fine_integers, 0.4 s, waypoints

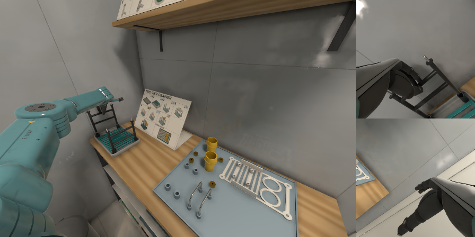R 522 -375 232, 32 -10 -94, 95 2 32, 96, tips 15 -12 123, 24 105 124, 6 106 125. L 486 832 173, 3 34 -94, -9 -93 -34, 7, tips 15 -36 124, 24 -57 125, 6 -58 125. Base. Head 34 29. Camera 186 51 508, 73 48 -49, 55 -83 0
52206,-37468,23212,19951,20013,2224,9600,1510,-1201,12308,2398,10537,12436,614,10634,12532,48605,83209,17349,-27874,1403,-249,683,1459,-3555,12400,2357,-5720,12537,559,-5756,12489,0,0,0,5882,5112

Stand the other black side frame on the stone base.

52209,-37465,23201,19952,20013,2226,9600,1500,-1198,12308,2322,10566,12424,621,10634,12532,48615,83199,16566,-27936,1519,-337,0,1607,-5253,11803,2220,-4916,12223,532,-5017,12156,-1,15,0,5879,5114
